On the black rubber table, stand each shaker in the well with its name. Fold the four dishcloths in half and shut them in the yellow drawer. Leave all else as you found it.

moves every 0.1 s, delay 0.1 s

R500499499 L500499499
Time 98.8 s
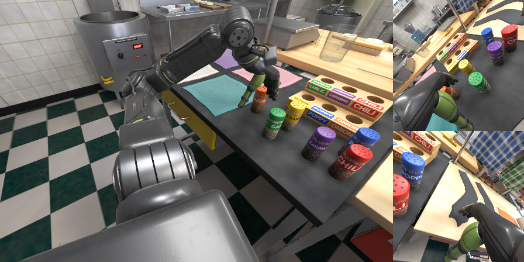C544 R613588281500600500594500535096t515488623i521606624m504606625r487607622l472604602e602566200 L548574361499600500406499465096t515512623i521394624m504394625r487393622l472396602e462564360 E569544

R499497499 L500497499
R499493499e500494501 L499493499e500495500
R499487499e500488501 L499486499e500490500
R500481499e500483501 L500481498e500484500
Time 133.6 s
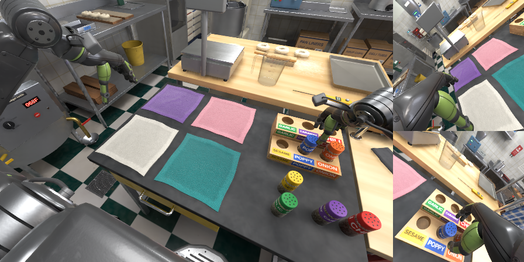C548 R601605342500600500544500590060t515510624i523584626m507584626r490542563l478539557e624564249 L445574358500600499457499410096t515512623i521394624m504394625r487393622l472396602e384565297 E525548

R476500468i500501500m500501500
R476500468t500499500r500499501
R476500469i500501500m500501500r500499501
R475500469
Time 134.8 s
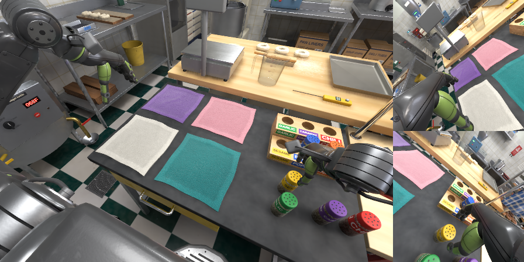C548 R577613313500600500544500590064t515508625i524586626m507586625r490540566l479539559e627569241 L445574358500600499457499410096t515512623i521394624m504394625r487393622l472396602e384565297 E525548

hold
hold
R500499499
hold
R500505499
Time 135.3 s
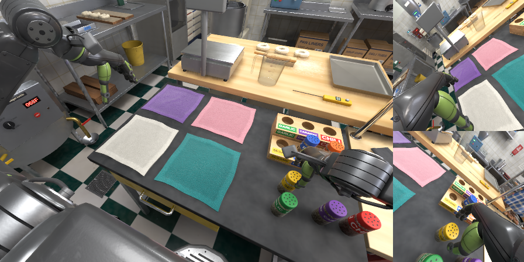C548 R577615313500600500544500590064t515508625i524586626m507586625r490540566l479539559e626570241 L445574358500600499457499410096t515512623i521394624m504394625r487393622l472396602e384565297 E525548

R500511499t500501500i500499500m500499500
R500515499t500504500m500498500
R500516499t500502500
R500515499t500504500i500498500m500497500
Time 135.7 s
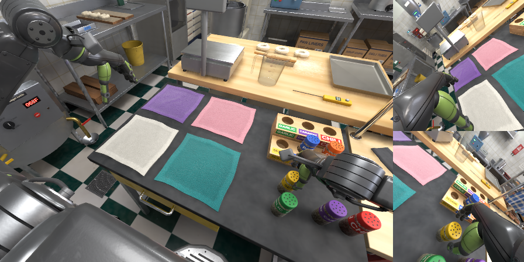C548 R577620313500600500544500590061t515510625i524585626m507585626r490540566l479539559e626573240 L445574358500600499457499410096t515512623i521394624m504394625r487393622l472396602e384565297 E525548

R501513499t500499500i500499500m499500500
R501507498t500499500
R501502498m500501500
hold
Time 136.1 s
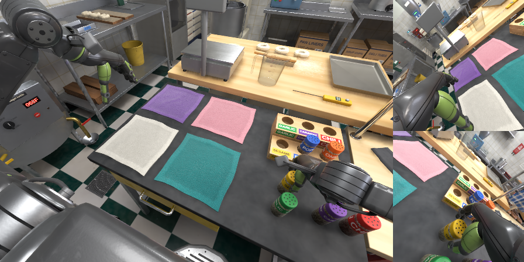C548 R577625313500600500544500590059t515510625i524584626m506584626r490540566l479539559e626574240 L445574358500600499457499410096t515512623i521394624m504394625r487393622l472396602e384565297 E525548

hold
R500499499t500503500i500497500m500496500
Rt500504500i500496500m500495500
Rt500505500i500495500m500495500
Rt500504500i500495500m500495500
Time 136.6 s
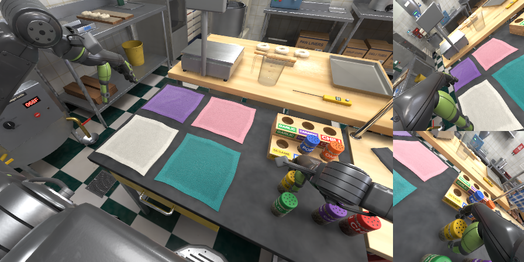C548 R577625313500600500544500590053t515512625i524581626m506580626r490540566l479539559e626574240 L445574358500600499457499410096t515512623i521394624m504394625r487393622l472396602e384565297 E525548

Rt500504500i500495500m500495500
Rt500504500i500494500m500494500
Rt500504500i500494500m500494500
Rt500504500i500494500m500494500
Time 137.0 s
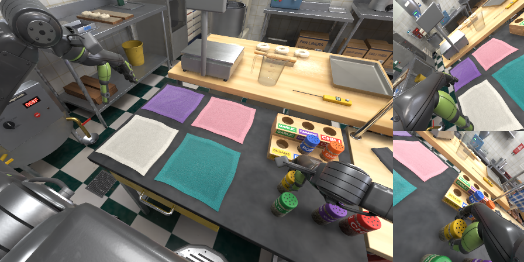C548 R577625313500600500544500590042t515517625i524574626m506574626r490540566l479539559e626574240 L445574358500600499457499410096t515512623i521394624m504394625r487393622l472396602e384565297 E525548

Rt500499500i500494500m500494500
Rt500506499i500497499m500498499
Rt501514498i499495499m500496498r500500497l500501498
Rt501521496i499494498m500494497l501500497
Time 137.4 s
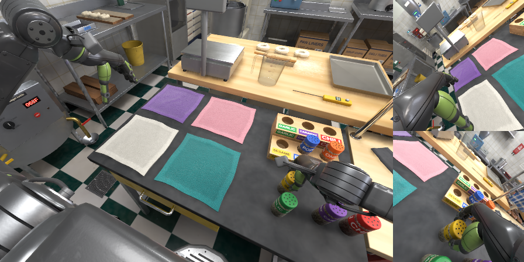C548 R577625313500600500544500590039t515516625i524570626m506570626r490540566l479539559e626574240 L445574358500600499457499410096t515512623i521394624m504394625r487393622l472396602e384565297 E525548

Ri499493498r500500497l501500497
Rt501519496i499490498m500491497r500500497l501501498
Rl500500498
Rr500500497l500500498
hold
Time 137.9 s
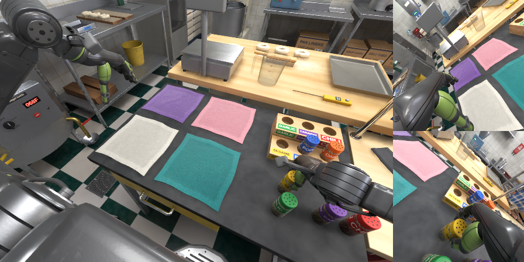C548 R577625313500600500544500590037t515519624i524571626m507571625r490540561l479540555e626574240 L445574358500600499457499410096t515512623i521394624m504394625r487393622l472396602e384565297 E525548

Rr500501497l500501498
R501490499
R500479499
R500469499r500501498l500501498
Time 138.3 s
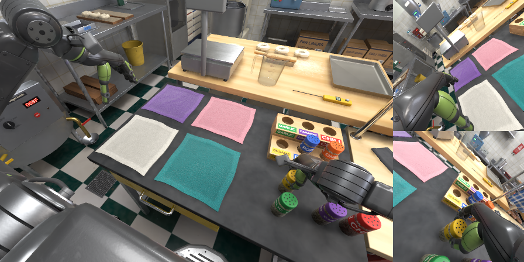C548 R577621313500600500544500590037t515519624i524571626m507571625r490541558l479540553e626573240 L445574358500600499457499410096t515512623i521394624m504394625r487393622l472396602e384565297 E525548

R501464500
R502465505
R503472512t502518496r499501499
R506482523
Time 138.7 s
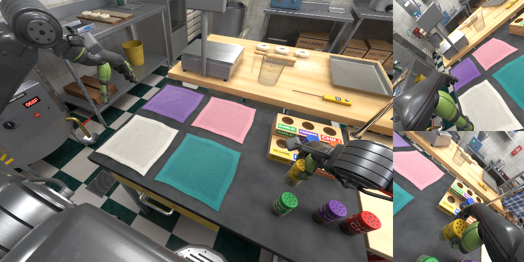C548 R578607316500600500544500590037t515519624i524571626m507571625r490542556l478541551e626566243 L445574358500600499457499410096t515512623i521394624m504394625r487393622l472396602e384565298 E525548

R508491532
R509496537
R510498538
R510498539
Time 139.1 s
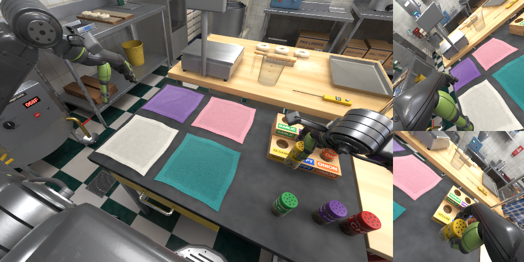C548 R581605332500600499544501590037t515519624i524571626m507571625r490542556l478541551e622565251 L445574358500600499457499410096t515512623i521394624m504394625r487393622l472396602e384565297 E525548

R509499538
R509499536
R509500533
R508502527
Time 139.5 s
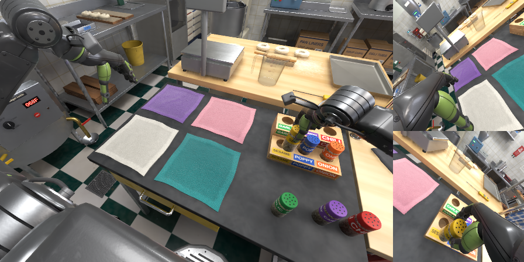C548 R585605348500600499544501590037t515519624i524571626m507571625r490542556l478541551e617564261 L445574358500600499457499410096t515512623i521394624m504394625r487393622l472396602e384565297 E525548

R506505520
R504507513
R502509508
R502507503
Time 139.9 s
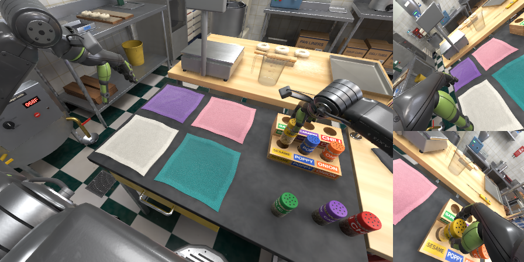C548 R586609355500600499544501590037t515519624i524571626m507571625r490542556l478541551e614565264 L445574358500600499457499410096t515512623i521394624m504394625r487393622l472396602e384565297 E525548

hold
hold
hold
R500500499
R500502499
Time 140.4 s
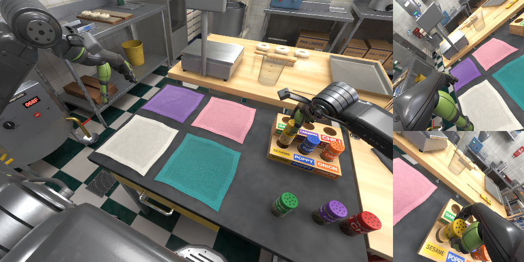C548 R587610355500600500544500590037t515519624i524571626m507571625r490542556l478541551e613566264 L445574358500600499457499410096t515512623i521394624m504394625r487393622l472396602e384565297 E525548

R501503499
R501504498
R502504498
R501504498
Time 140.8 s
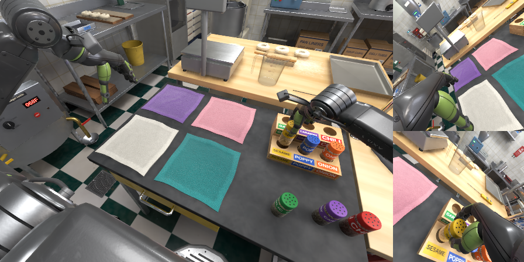C548 R587612355500600500544500590037t515519624i524571626m507571625r490542556l478541551e614567264 L445574358500600499457499410096t515512623i521394624m504394625r487393622l472396602e384565297 E525548

R501504499
R501505499501499500500
R501504499
R501504498
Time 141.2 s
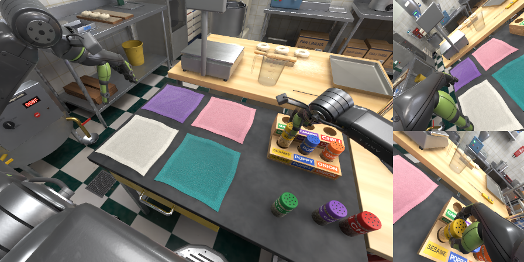C548 R587614355500600500543500590037t515519624i524571626m507571625r490542556l478541551e614568264 L445574358500600499457499410096t515512623i521394624m504394625r487393622l472396602e384565297 E525548

R500504498
R500505498
R500504499
R501504499
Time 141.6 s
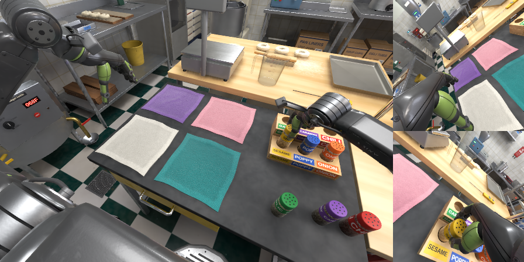C548 R587617355500600500543500590037t516519624i524571626m507571625r490542556l478541551e614569263 L445574358500600499457499410096t515512623i521394624m504394625r487393622l472396602e384565297 E525548

R501504499
R501505498
R500504499
R500504499
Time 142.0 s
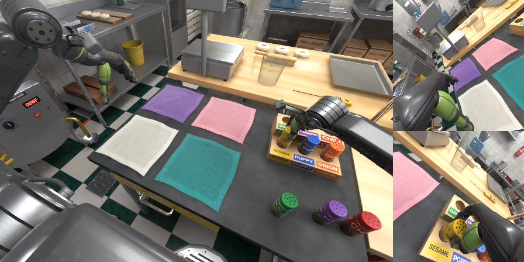C548 R587619355500600500543500590037t516519624i524571626m507571625r490542556l478541551e613571263 L445574358500600499457499410096t515512623i521394624m504394625r487393622l472396602e384565297 E525548

R500504499
R501505498
R501505498
R501505498
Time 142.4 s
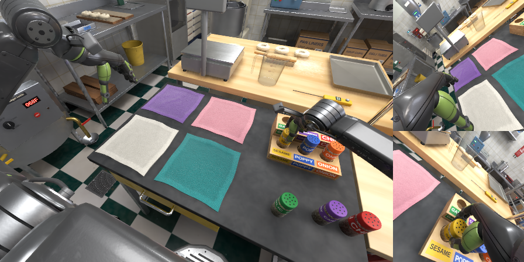C548 R587621355500600501543499590037t516519624i524571626m507571625r490542556l478541551e613572263 L445574358500600499457499410096t515512623i521394624m504394625r487393622l472396602e384565297 E525548

R500498499
hold
R501499499
hold
